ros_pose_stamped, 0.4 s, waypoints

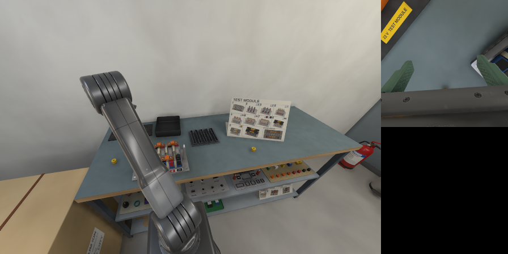R 620 250 148, 6 -5 -100, -64 -77 1, 104. Base. Head -11 38. Camera -83 -15 684, 77 -15 -62, -19 -98 0
pose: {position: {x: 0.6195, y: 0.2502, z: 0.1479}, orientation: {x: 0.940, y: -0.338, z: 0.036, w: 0.016}}
gripper: {position: 0.1038}
base: {forward: 0.0000, left: 0.0000, turn_left: 0.000}
head: {pan: -0.192, tilt: 0.662}

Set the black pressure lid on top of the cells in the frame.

pose: {position: {x: 0.7434, y: 0.2888, z: 0.1056}, orientation: {x: 0.992, y: -0.107, z: 0.061, w: 0.006}}
base: {forward: 0.0000, left: -0.0002, turn_left: 0.000}
